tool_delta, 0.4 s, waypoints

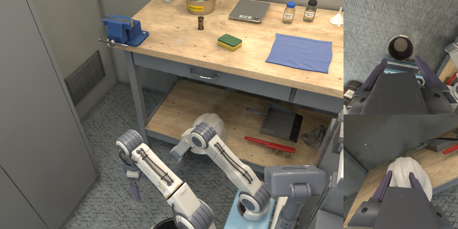R 80 1270 1156, 52 23 82, 68 47 -57, 48. L -172 942 598, 0 100 0, 15 0 99, 80. Camera 1420, -4 70 71, 100 6 0

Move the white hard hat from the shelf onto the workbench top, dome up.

R423546441518516560500 L501500499500500500500
